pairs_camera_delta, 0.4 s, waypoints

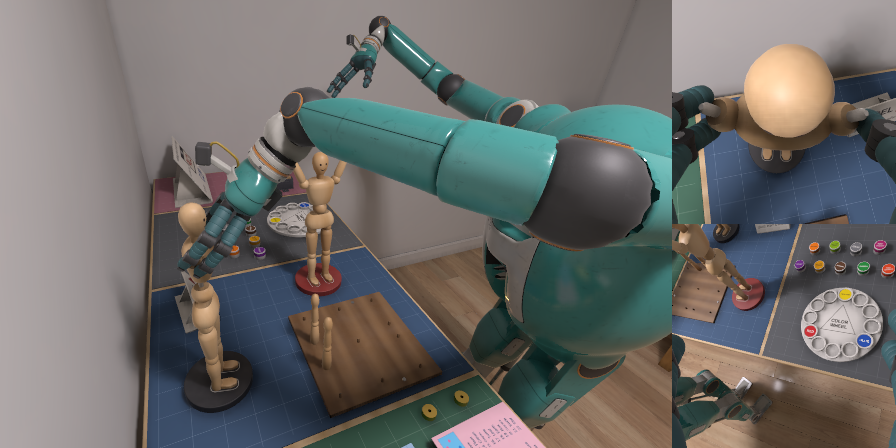R 39 -412 1062, -43 87 -22, -65 -13 75, 126, tips 0 -75 146, 12 74 147, -12 74 147. L -194 27 505, -68 69 26, -17 -50 85, 89, tips 0 55 146, 12 -52 146, -12 -50 146. Base. Camera 584, 4 -87 -49

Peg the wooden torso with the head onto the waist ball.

R: position x=+0 y=+0 z=+0 | L: position x=-3 y=+12 z=+4 rotation rx=+0.0 ry=-0.1 rz=+0.2 grip=-14 thumb thumb_x=+0 thumb_y=-4 thumb_z=+0 index index_x=+0 index_y=+4 index_z=+0 middle middle_x=+0 middle_y=+3 middle_z=+0 | base forward=+0 left=+0 turn_left=+0.0
